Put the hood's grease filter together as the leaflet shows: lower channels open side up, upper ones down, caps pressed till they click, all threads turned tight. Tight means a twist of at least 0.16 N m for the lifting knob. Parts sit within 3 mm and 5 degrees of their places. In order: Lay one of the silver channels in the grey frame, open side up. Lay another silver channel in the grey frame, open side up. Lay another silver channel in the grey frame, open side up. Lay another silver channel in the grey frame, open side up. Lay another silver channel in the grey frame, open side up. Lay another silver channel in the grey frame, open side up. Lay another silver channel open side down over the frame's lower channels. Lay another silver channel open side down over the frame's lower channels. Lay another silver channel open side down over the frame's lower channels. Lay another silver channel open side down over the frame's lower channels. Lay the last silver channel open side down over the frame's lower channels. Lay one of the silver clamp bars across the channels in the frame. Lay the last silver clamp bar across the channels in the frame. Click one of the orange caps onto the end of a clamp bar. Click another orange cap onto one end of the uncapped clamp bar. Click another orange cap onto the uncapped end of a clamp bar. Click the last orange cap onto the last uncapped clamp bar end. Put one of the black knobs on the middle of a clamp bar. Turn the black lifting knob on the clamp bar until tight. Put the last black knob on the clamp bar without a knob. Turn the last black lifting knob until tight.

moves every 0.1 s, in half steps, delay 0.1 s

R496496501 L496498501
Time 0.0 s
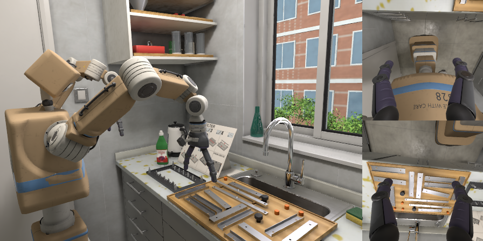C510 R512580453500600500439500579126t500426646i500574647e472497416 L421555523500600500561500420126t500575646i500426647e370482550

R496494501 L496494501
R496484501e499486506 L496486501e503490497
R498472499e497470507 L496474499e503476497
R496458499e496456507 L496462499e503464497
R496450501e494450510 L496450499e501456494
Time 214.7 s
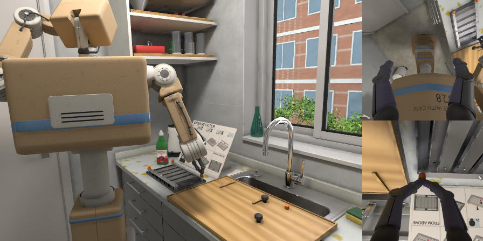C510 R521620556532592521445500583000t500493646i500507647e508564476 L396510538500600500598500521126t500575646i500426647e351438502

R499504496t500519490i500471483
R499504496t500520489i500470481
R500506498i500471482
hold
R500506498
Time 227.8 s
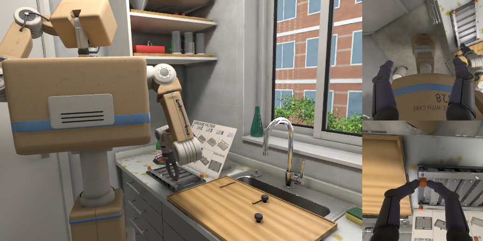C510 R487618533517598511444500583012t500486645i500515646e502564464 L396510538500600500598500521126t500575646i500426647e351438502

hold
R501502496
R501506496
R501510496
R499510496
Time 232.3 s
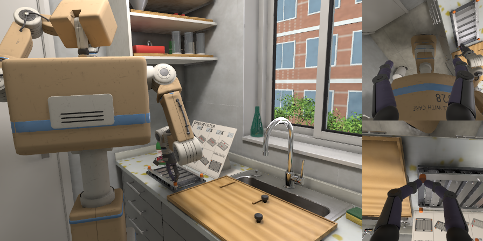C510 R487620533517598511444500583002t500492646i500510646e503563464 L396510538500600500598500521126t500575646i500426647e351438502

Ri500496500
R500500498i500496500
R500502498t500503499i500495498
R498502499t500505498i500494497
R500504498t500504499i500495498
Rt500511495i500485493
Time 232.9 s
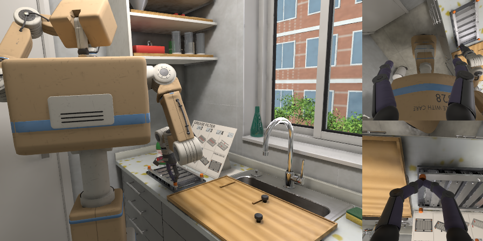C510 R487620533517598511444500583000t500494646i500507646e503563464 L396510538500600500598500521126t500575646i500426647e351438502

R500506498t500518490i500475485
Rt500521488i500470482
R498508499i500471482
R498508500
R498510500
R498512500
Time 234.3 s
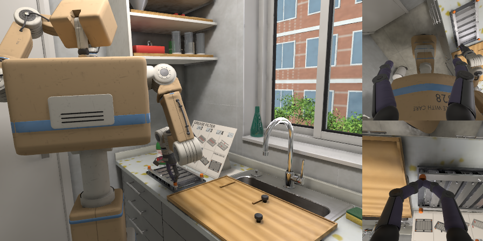C510 R487620533517598511444500583000t500493645i500506645e503563464 L396510538500600500598500521126t500575646i500426647e352439502

hold
hold
R498500499
R498510499
R500520498
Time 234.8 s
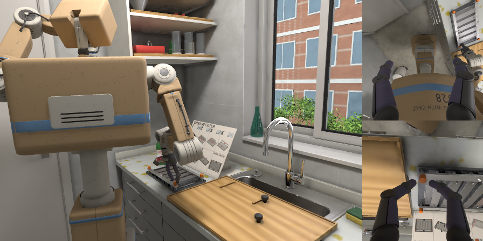C510 R487620532517598511444500583027t500478646i500521647e503563464 L396510538500600500598500521126t500575646i500426647e351438502

R500520498
R498512499
R498502499
hold
hold
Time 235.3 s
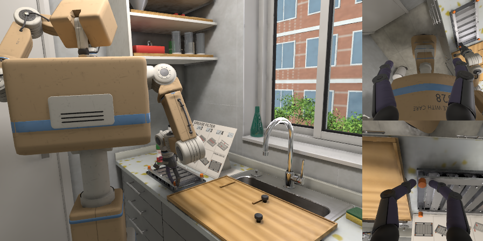C510 R487624533517598511444500583026t500478646i500521646e505563465 L396510538500600500598500521126t500575646i500426647e351438502

Rt500505500i500496500
hold
Rt500505500i500496500
Rt500505500i500496500
Ri500496500
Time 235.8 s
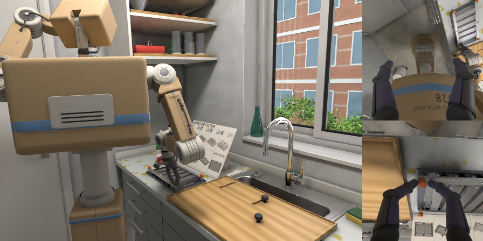C510 R487624533517598511444500583019t500483646i500518646e505563465 L396510538500600500598500521126t500575646i500426647e351438502

Rt500500499i500496501
Rt500503499i500498500
Rt500507497i500493497
Rt500511496i500489495
Rt500512496i500488495
Ri500488495
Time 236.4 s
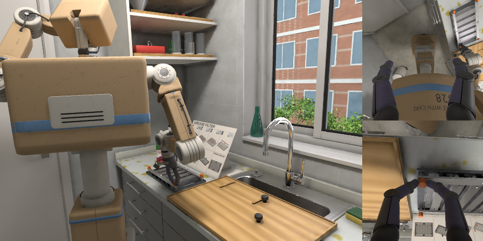C510 R487624533517598511444500583013t500485646i500514646e505563465 L396510538500600500598500521126t500575646i500426647e351438502

R498496499
R498494499
R498492499
R498490499
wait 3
R498496499
hold
hold
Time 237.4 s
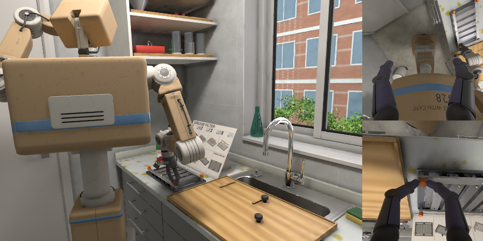C510 R487624533517598511444500583013t500485646i500515646e505563465 L396510538500600500598500521126t500575646i500426647e351438502

hold
Rt500506497i500492497
Rt500501500i500499500
Rt500498500i500502500
R499496496t500497500i500504500
Rt500494499i500506500
Rt500494499i500505500
Rt500496499
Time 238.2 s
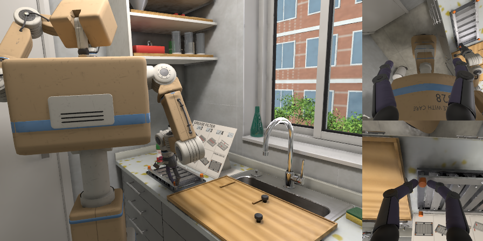C510 R487624532517598511444500583020t500481646i500518646e505563465 L396510538500600500598500521126t500575646i500426647e351438502

Rt500499500
R500492498
R500474498
R514462497498502499500t500495500i500506500
R543464490491502496500
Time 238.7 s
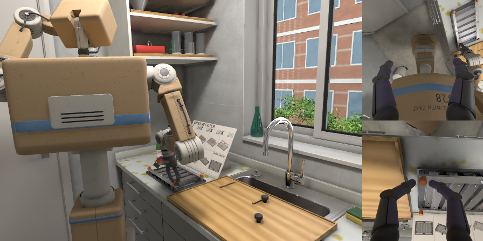C510 R487622533516598511444500583027t500477646i500521646e504563464 L396510538500600500598500521126t500575646i500426647e351438502

R572474483485502497500
R591484475481502496500
R602490470481502496500
R606494469483502496500
R605496467485502495500
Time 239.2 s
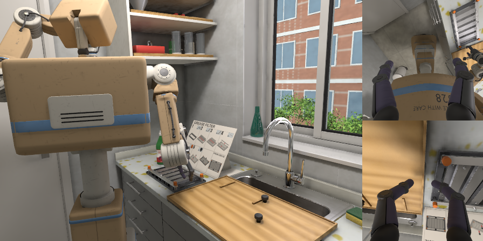C510 R505616528518598499446511583038t500472646i500527646e490565461 L396510538500600500598500521126t500575646i500426647e351438502

R603494465487502497500
R602494462488502501500
R601496458490502502500
R601496449493502504500
R593496441497502505500
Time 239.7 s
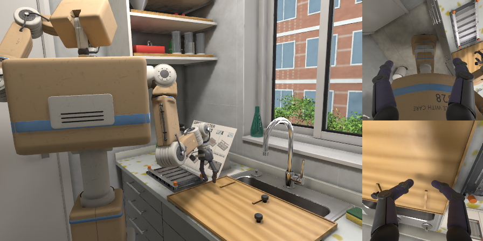C510 R532616519516598487447519582038t500472646i500527646e488568468 L396510538500600500598500521126t500575646i500426647e351438502

R584496429499500504500
R575498419501500504500
R566498413503500503500
R560498404505500503500
R555498401505500503500
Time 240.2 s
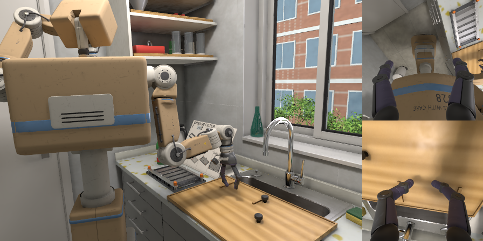C510 R552616501509599488446515583038t500472646i500527646e488570477 L396510538500600500598500521126t500575646i500426647e351438502

R548498400507500503500
R541498396507500503500
R534498393507500504500
R527498397507500504500
R520500403507498504500
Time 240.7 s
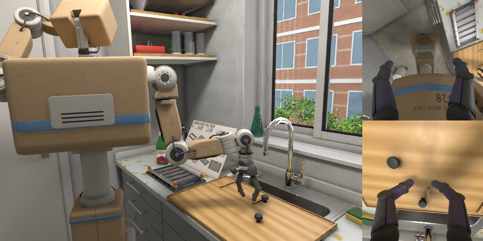C510 R564617475505600495445507583038t500472646i500527646e494570483 L396510538500600500598500521126t500575646i500426647e351438502

R514504419505498505500
R509508440503500503500
R504508464500500502500
R500502484
R499498494
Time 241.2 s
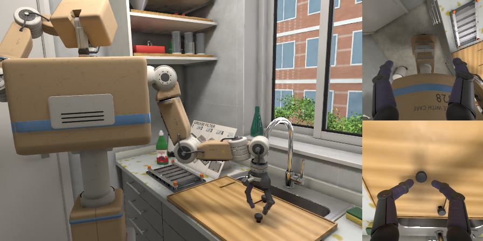C510 R567619457501600501445500583038t500472646i500527646e504567481 L396510538500600500598500521126t500575646i500426647e351438502

hold
hold
hold
R498512499
R496524499
R496526499
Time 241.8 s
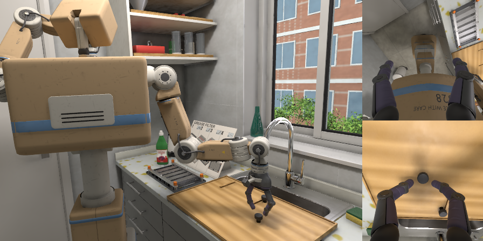C510 R567620457501600500444500583038t500472646i500527646e503567480 L396510538500600500598500521126t500575646i500426647e351438502

R498520499
R500514498500500500500
R500508498
hold
hold
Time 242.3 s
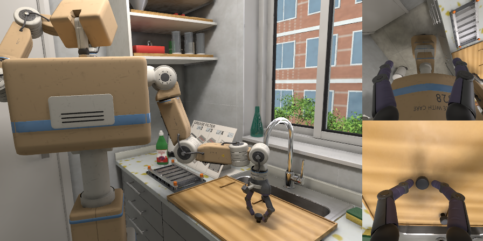C510 R567625457500600500444500583038t500472646i500527646e503567481 L396510538500600500598500521126t500575646i500426647e351438502

Rt500505500i500496500
hold
Rt500505500i500496500
Rt500504500i500496500
Rt500501500i500499500
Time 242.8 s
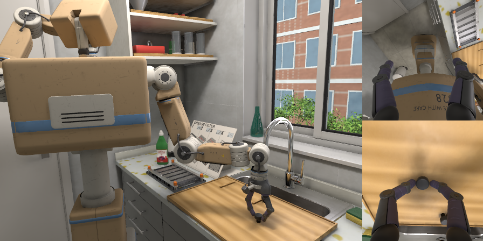C510 R567626457500600500444500583029t500478646i500523646e503567481 L396510538500600500598500521126t500575646i500426647e351438502

Rt500504499i500494499
Rt500508498i500489497
Rt500510496i500485495
R498494499t500509497
R498480499t500509497
R497462505500498500500
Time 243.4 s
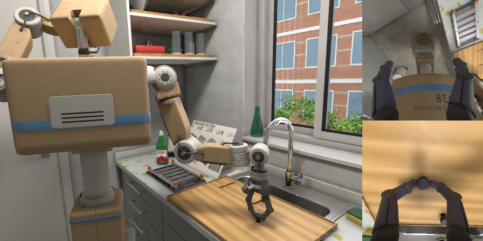C510 R567625457500600500444500583023t500481645i500521646e503567481 L396510538500600500598500521126t500575646i500426647e351438502

R494448526499490496500t500509497i500486495
R488444552496482493500
R480460581496476493500
R474480601497474495500
R470492610497472497500
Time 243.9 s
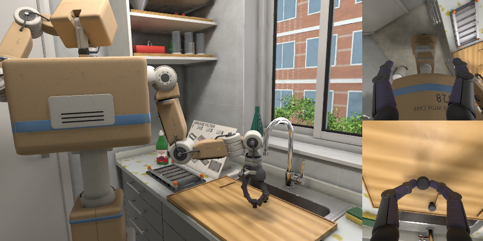C510 R565615467504600498436505577023t500480645i500520646e497569484 L396510538500600500598500521126t500575646i500426647e351438502

R470496608499472496500e461506509
R468498608500472498500
R466498609501472498500
R464498607502472500500
R460498608502470500500
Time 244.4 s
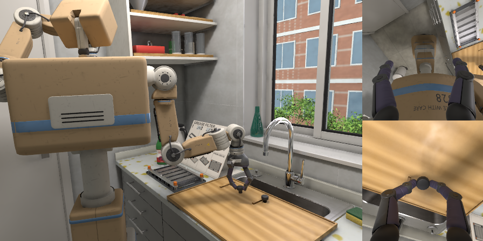C510 R557614495508600496420509559023t500480645i500520646e487571486 L396510538500600500598500521126t500575646i500426647e351438502

R457498607502470501500
R454498603504470501500
R452498600504470501500
R446498601504470501500
R443498598504470501500
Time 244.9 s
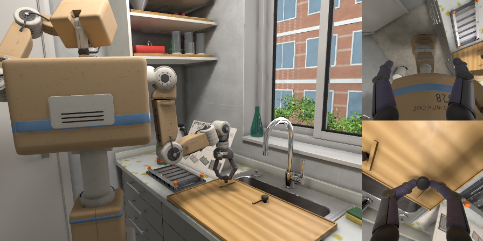C510 R546614522509600499407509536023t500480645i500520646e485571488 L396510538500600500598500521126t500575646i500426647e351438502

R440498596504470501500
R439496597502470501500
R437496597502470501500
R436498593502472501500
R435498589501472504500
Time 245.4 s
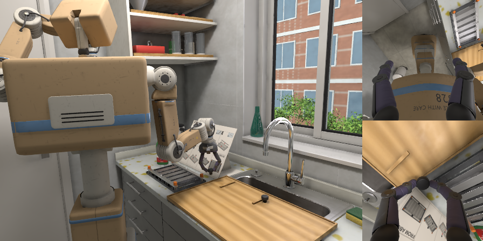C510 R531614548509600502401508510023t500480645i500520646e486571494 L396510538500600500598500521126t500575646i500426647e351438502

R431496590499472504500
R431496590499472504500
R432496588499472506500
R432496586499474506500
R435498581497474507500
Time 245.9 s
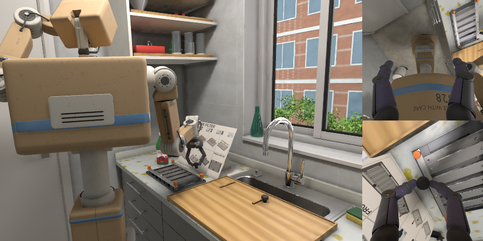C510 R514614571505600503401505486023t500480645i500520646e488568507 L396510538500600500598500521126t500575646i500426647e351438502

R442500569497476507500
R456506549497484505500
R470508532499490502500
R487506513500494502500
hold
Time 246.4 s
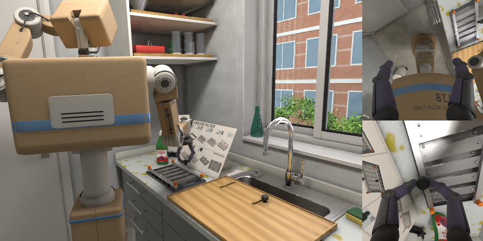C510 R501616587501600499405500469023t500480645i500520646e487563521 L396510538500600500598500521126t500575646i500426647e351438502

hold
hold
hold
hold
R499496496
R502498491
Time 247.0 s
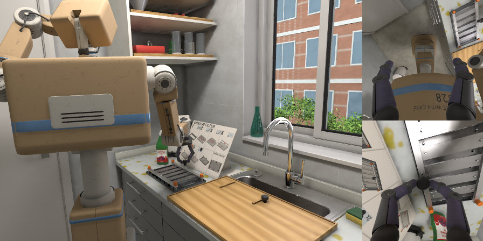C510 R501616588500600500405500468023t500480645i500520646e487563522 L396510538500600500598500521126t500575646i500426647e351438502

R504500489
R505500486
R504502489
R501506494
R500508498
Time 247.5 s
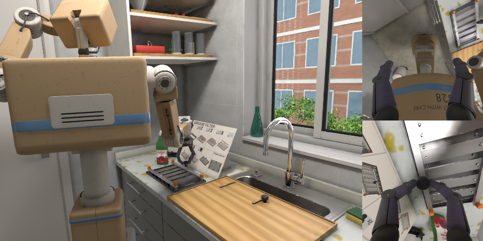C510 R502618586500600500405500468023t500480645i500520646e487564520 L396510538500600500598500521126t500575646i500426647e351438502

R500508498
R500508498
R498508499
hold
hold
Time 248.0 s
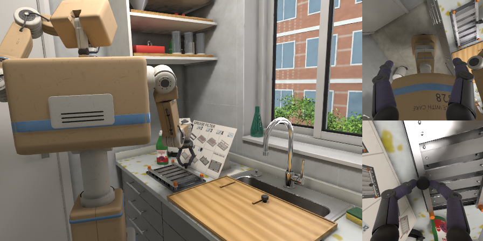C510 R502621586500600500405500468023t500480645i500520646e488564520 L396510538500600500598500521126t500575646i500426647e351438502

R499498496
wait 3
R499498496500544500500
R499498496500586500500t500510497i500485495
R499498496500606500500
R497498497500608500500
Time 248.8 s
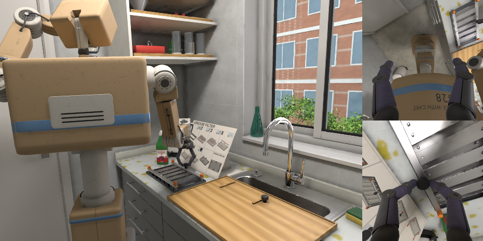C510 R502621586500600500400500496023t500480645i500520646e488564519 L396510538500600500598500521126t500575646i500426647e351438502

R497498495500608500500
R497498495500608498500
R497498497500608498500
R497498497500608500500
R497498497500608500500t500509497i500486496
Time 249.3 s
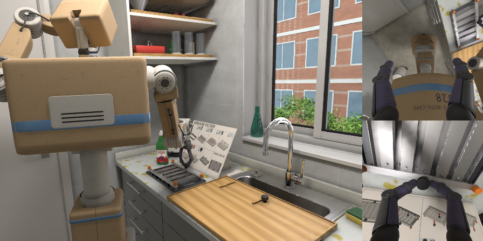C510 R502621586500600500439500580023t500481646i500520646e489564519 L396510538500600500598500521126t500575646i500426647e351438502

R498498499500606500500
R498498499500606500500
R498498499500608500500
R498498499500608498500e500488525
R498498499500610498500
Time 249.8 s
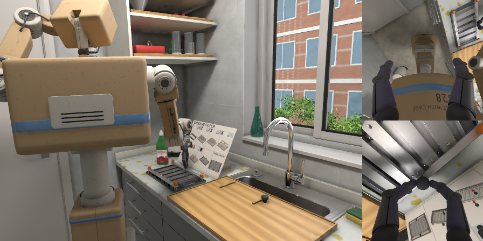C510 R501621586500600500531500595023t500481646i500521646e489563521 L396510538500600500598500521126t500575646i500426647e351438502

R498498499500608500500t500508497i500487496
R498498499500608500500
R498498499500606500500
R498496499500606500500
R498496499498606500500t500509497e491488521
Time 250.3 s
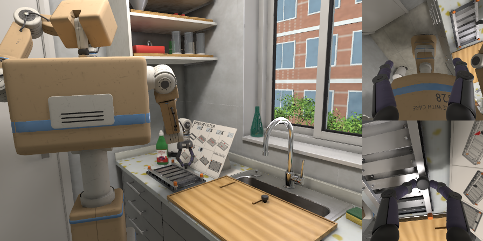C510 R501621586500600500596500528023t500480645i500521646e488560527 L396510538500600500598500521126t500575646i500426647e351438502

R498498499498608499500i500486495e494492510
R498498499500608498500e496496507
R498498499500610500500e493496506
R498496500500608500500e495496505
R500496500500600500500t500507498i500489497e497498503
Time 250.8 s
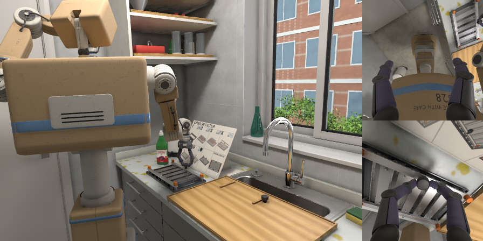C510 R501621586500600500578500437023t500481645i500521646e487559529 L396510538500600500598500521126t500575646i500426647e351438502

R500498498500562500500t500502499i500496499
R500496498502514500500t500499500i500501500
R500496498502456500500t500497500i500503500
R500496498500414500500t500497500i500503500
R499496496500392500500
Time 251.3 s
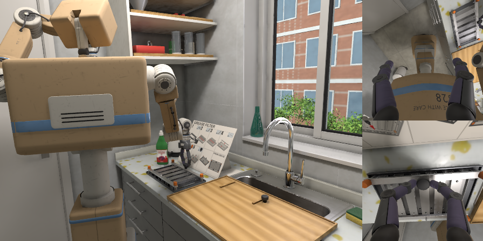C510 R501621587500600500552500415027t500479645i500523646e488559528 L396510538500600500598500521126t500575646i500426647e351438502

R497496497502388500500t500498500
R497496497502388500500t500498500
R499496496500390500500t500498500
R499496496500392502500
R500496498500388502500
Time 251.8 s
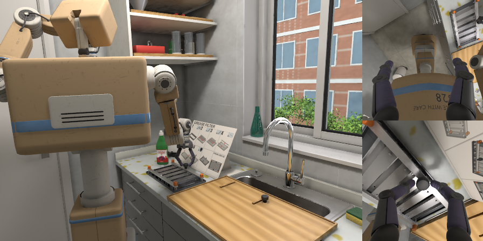C510 R501621586501600499600499495033t500475646i500525646e489562523 L396510538500600500598500521126t500575646i500426647e351438502

R499498496502390500500
R499496496502388500500
R497496497500388502500
R498496499500390502500
R500498498500390500500
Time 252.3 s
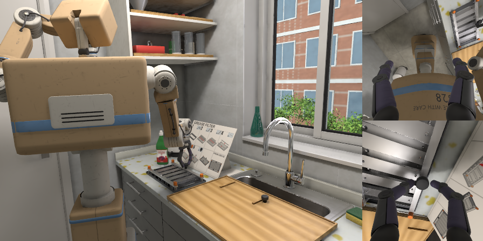C510 R502621586501600500559500581033t500475646i500525646e489564520 L396510538500600500598500521126t500575646i500426647e351438502

R500496498500390500500
R499496496500390500500
R499496496500390500500
R499498496500392500500
R498496499500388502500
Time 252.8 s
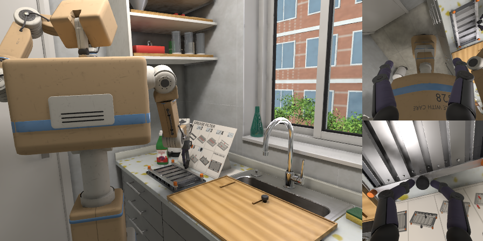C510 R502621586501600500465500594033t500475646i500525646e488564519 L396510538500600500598500521126t500575646i500426647e351438502

R498496499500390502500
R498496499500388500500
R500496498500390500500
R499496496500392500500
R499496496500390500500
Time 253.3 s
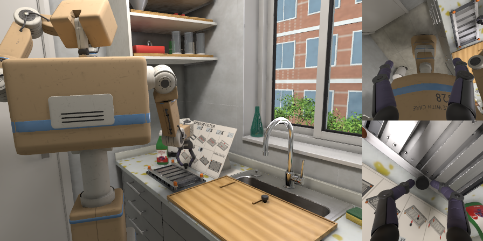C510 R502621586500600500402500522033t500475646i500525646e488563521 L396510538500600500598500521126t500575646i500426647e351438502

R500496498500388500500
R500496498500388500500
R499496496500398500500t500504501i500496501
R497496497500432500500
R497496497500470500500t500504500i500496500
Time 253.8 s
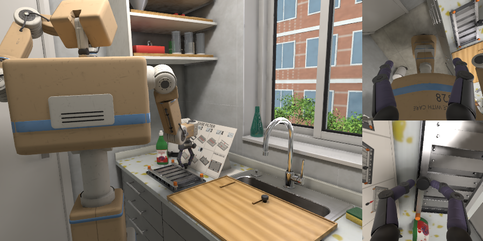C510 R502621586500600500427500431032t500476646i500524646e491561525 L396510538500600500598500521126t500575646i500426647e351438502

R500496498500490500500t500503499i500495499
Rt500507498i500490497
Rt500510497i500485495
hold
R497494497
Rt500508497i500488496
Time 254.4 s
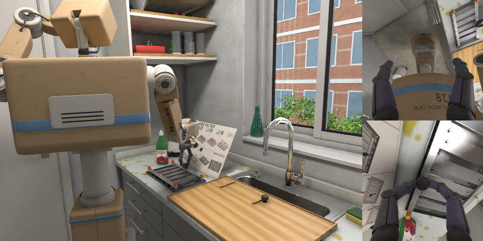C510 R502621586500600500438500422024t500480646i500521647e491560526 L396510538500600500598500521126t500575646i500426647e351438502

R497496497500524500500t500507498i500490497
R500496498500566500500t500506498
R500496498500600500500i500491497
R497496497500612500500
R497496497500614500500
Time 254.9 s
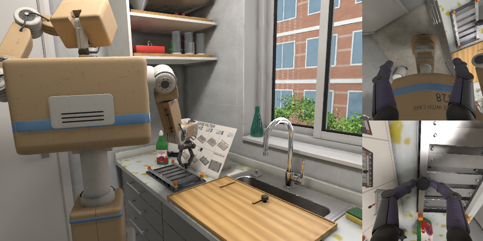C510 R502621586500600500412500452024t500479646i500521647e490561524 L396510538500600500598500521126t500575646i500426647e351438502

R497496497500612500500t500506498
R497496497500610498500
R497496497500612498500
R500496498501612498500
R500496498502612500500
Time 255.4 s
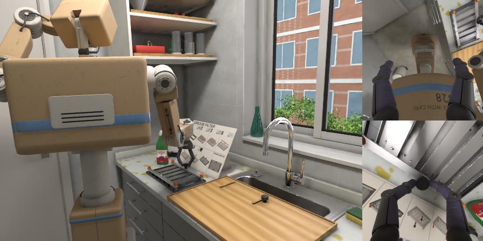C510 R502621586500600500412500548025t500479646i500520647e488564521 L396510538500600500598500521126t500575646i500426647e351438502

R500496498502612500500
R497496497500614500500
R499496496500612500500
R499496496500612500500
R500496498500612498500
